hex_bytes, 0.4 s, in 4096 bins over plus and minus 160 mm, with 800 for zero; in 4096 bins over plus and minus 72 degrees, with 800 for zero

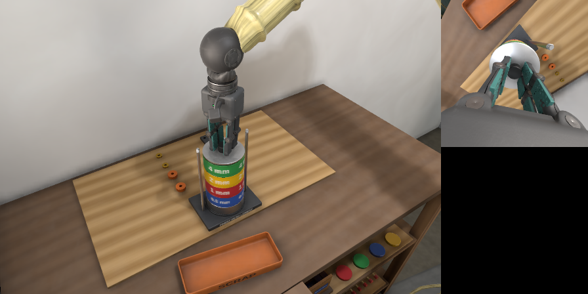R -7 510 609, -1 100 -2, -87 0 50, 25. Base. Camera 748, -2 65 76, 100 3 0

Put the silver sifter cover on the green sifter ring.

7FD8028197FE7F97FF8DD800800800
